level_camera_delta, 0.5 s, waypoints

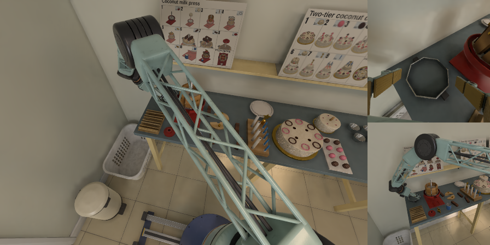R -145 800 864, 53 79 31, 50 0 -86, 171. Base. Camera 844, 0 81 59, 100 0 0

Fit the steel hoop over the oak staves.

R516523509500500500500 B500500500
